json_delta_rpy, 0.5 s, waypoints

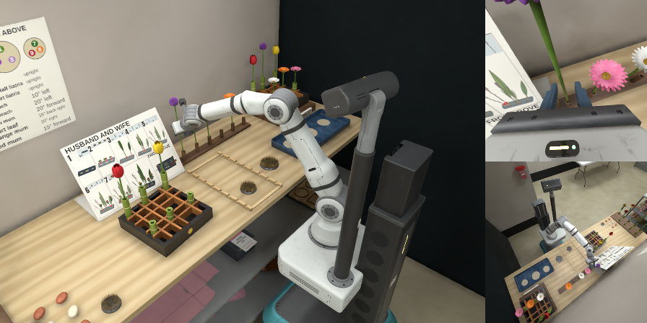R 769 112 150, 70 -18 -69, -25 -97 -1, 33. Base. Camera -425 988 1034, 56 -59 -58, -74 -67 -2

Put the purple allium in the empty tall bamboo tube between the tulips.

{"arm": {"position": {"x": -0.1, "y": 0.0, "z": -0.5}, "grip": 0.00}, "base": {"forward": 0.1, "left": 0.0, "turn_left": 0.0}}
